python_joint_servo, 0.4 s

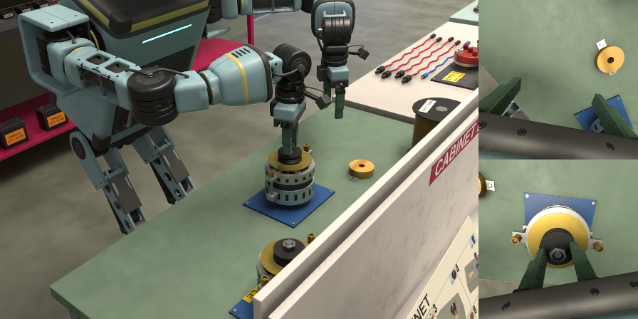R joints 111 6 -83 73 83 -95 -133, 545 11 158, 0 0 -100, 33 -94 0, 37. L joints 118 52 -94 104 -90 88 -80, 501 271 153, 0 1 -100, 73 -68 -1, 110. Torso joints 409. Base. Camera 1195 -890 784, -58 64 -51, 76 65 -5
right.servo_j([1.937, 0.106, -1.449, 1.275, 1.451, -1.654, -2.324])
right.gripper.move(0.037)
left.servo_j([2.051, 0.902, -1.633, 1.823, -1.573, 1.533, -1.399])
left.gripper.move(0.110)
torso.move(0.409)
base.move(0.000, 0.000, 0.000)

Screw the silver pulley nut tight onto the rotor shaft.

right.servo_j([1.936, 0.108, -1.448, 1.277, 1.450, -1.655, -2.301])
right.gripper.move(0.000)
